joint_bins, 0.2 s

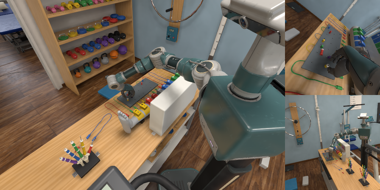R joints 59 66 -86 72 66 -95 150, 410 -539 825, -1 0 -100, -76 -65 1, 22, tips 15 28 124, 21 65 126, 4 65 126, -13 66 121, -27 67 109. Torso joints 748. Base. Camera 340 265 1577, -4 -73 -68, -100 6 -1

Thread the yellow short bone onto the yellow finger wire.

127 127 128 127 128 129 128 57 128 128 128 128 128 128 128 128 128 128 128 128 128 128 128 128 128 128 128
